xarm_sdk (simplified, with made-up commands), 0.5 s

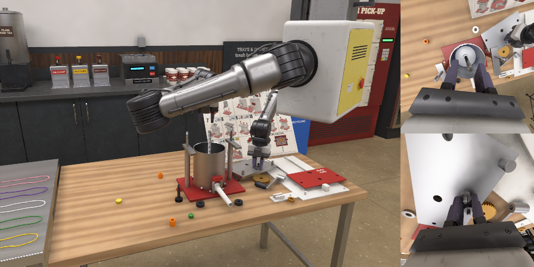R 287 -143 41, 0 3 -100, -95 -32 -1, 20. L 403 94 295, 22 -33 -92, -82 -57 1, 36. Base. Camera -325 1006 631, 60 -73 -33, -77 -64 1
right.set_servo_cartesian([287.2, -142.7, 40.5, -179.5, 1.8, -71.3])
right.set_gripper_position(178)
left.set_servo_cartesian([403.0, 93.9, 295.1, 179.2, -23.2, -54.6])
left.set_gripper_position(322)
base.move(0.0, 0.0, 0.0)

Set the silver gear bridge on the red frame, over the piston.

right.set_servo_cartesian([302.4, -149.9, 144.9, -179.3, 1.3, -74.3])
right.set_gripper_position(85)
left.set_servo_cartesian([485.3, 137.0, 388.0, 179.8, -23.1, -22.8])
base.move(-0.1, 0.0, 0.0)
